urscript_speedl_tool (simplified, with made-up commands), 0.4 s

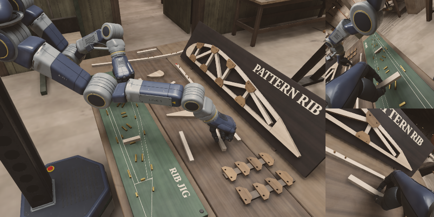R 193 639 622, 0 100 0, 99 0 12, 1, tips 15 36 124, 16 59 125, 7 44 71, -10 40 63, -21 39 56. L -182 571 844, 0 100 0, -37 0 93, 2, tips 16 -35 124, 16 -59 125, 7 -45 63, -10 -43 56, -22 -42 51. Base. Camera 659, -1 62 78, 100 2 0

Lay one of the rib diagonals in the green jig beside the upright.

right: speedl(in_tool([0.019, -0.068, -0.129, 0.00, 0.00, -0.14]), a=5)
right: rq_move(255)
right: set_thumb([0.000, 0.000, 0.000])
right: set_index([0.000, 0.000, 0.000])
right: set_middle([0.000, 0.000, -0.007])
right: set_ring([0.000, 0.000, -0.007])
right: set_little([0.000, 0.000, -0.006])
left: speedl(in_tool([0.000, 0.000, 0.000, 0.00, 0.00, 0.00]), a=5)
left: rq_move(254)
left: set_thumb([0.000, 0.000, 0.000])
left: set_index([0.000, 0.000, 0.000])
left: set_middle([0.000, 0.000, 0.000])
left: set_ring([0.000, 0.000, 0.000])
left: set_little([0.000, 0.000, 0.000])
set_base([0.000, 0.000, 0.000])
